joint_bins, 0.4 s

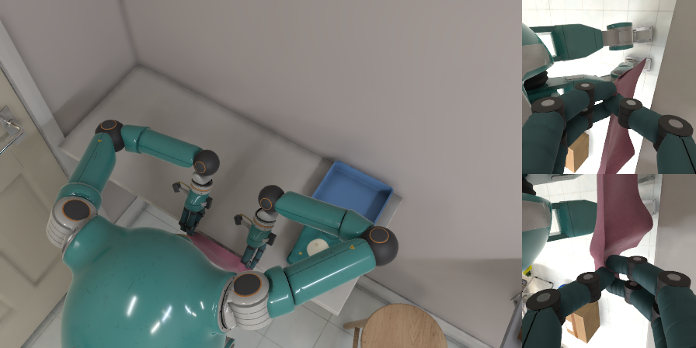R joints 96 70 -80 134 113 -78 89, 242 -151 857, -49 7 -87, 86 -13 -50, 0, tips 0 -4 142, 12 6 145, -12 3 143. L joints 89 41 -65 117 107 -97 -91, 270 48 857, -50 5 -86, 86 -11 -50, 0, tips 0 5 142, 12 -2 144, -12 -4 145. Torso joints 414. Base. Camera -254 -399 2280, 47 20 -86, 40 -92 1

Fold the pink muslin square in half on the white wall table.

122 125 125 119 120 129 120 0 128 128 128 128 128 128 128 128 128 125 126 124 119 120 128 119 0 128 128 128 128 128 128 128 128 128 128 128 128 128
